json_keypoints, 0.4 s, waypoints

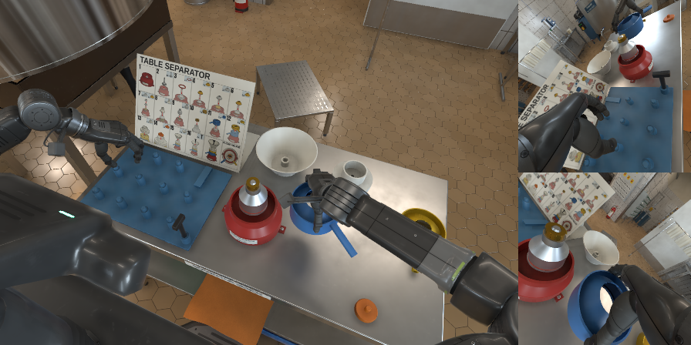R 488 -163 153, 3 1 -100, 92 40 4, 96, tips 15 -22 117, 21 119 117, 4 118 119, -12 116 116, -28 105 102. L 398 332 194, 1 0 -100, -71 70 0, 42, tips 15 -18 125, 23 -75 126, 6 -75 125, -10 -40 66, -22 -39 59. Base. Camera 62 -188 810, 56 23 -79, 39 -92 1
{"right": {"points": [484.0, -164.1, 272.7, 435.0, -185.8, 150.6, 541.3, -139.8, 154.9], "thumb": [15.1, -21.6, 117.1], "index": [21.3, 118.5, 117.4], "middle": [4.0, 118.1, 119.1], "ring": [-12.1, 116.3, 116.0], "little": [-27.6, 104.8, 101.8]}, "left": {"points": [397.2, 331.7, 314.2, 375.7, 353.8, 194.1, 419.9, 309.9, 194.3], "thumb": [14.7, -17.9, 124.7], "index": [23.5, -75.2, 125.6], "middle": [6.1, -75.2, 125.2], "ring": [-10.1, -40.4, 65.7], "little": [-21.6, -39.4, 59.2]}, "base": [0.0, 0.0, 0.000]}

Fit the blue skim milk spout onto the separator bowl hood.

{"right": {"points": [481.4, -130.6, 317.6, 428.1, -136.2, 195.6, 543.5, -125.0, 199.8], "thumb": [11.4, -20.4, 117.2], "index": [20.2, 109.0, 121.6], "middle": [4.9, 110.2, 121.1], "ring": [-11.5, 113.8, 116.7], "little": [-28.3, 107.6, 99.5]}, "left": {"points": [397.3, 331.9, 314.1, 376.0, 354.1, 194.0, 420.2, 310.2, 194.3], "thumb": [14.8, -17.9, 123.9], "index": [23.5, -74.9, 125.5], "middle": [6.0, -75.2, 125.1], "ring": [-10.2, -40.4, 65.3], "little": [-20.8, -39.4, 58.7]}, "base": [-0.1, 0.0, 0.000]}
